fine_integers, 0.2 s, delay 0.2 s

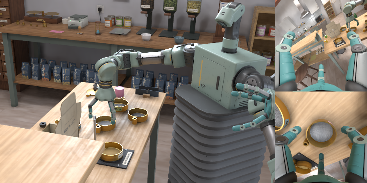R 498 -242 59, 1 1 -100, -94 35 -1, 118, tips 0 -67 147, 58 33 147, -58 34 147. L 269 339 344, 80 -60 -7, -60 -80 -4, 142, tips 0 82 147, 71 -41 147, -71 -41 147. Base. Camera 1004 1058 801, -42 -81 -40, -90 44 4
49783,-24182,5911,-17897,25649,-40,11781,0,-6677,14693,5808,3349,14666,-5774,3380,14704,26888,33856,34448,19242,-6891,18182,14210,0,8201,14657,7109,-4105,14653,-7111,-4103,14652,0,0,0

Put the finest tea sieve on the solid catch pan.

49725,-24312,5493,-18002,25799,15,11818,0,-6694,14689,5835,3373,14661,-5741,3372,14708,26859,33865,34460,19233,-6901,18200,14210,0,8202,14656,7110,-4105,14652,-7111,-4103,14652,0,0,-1
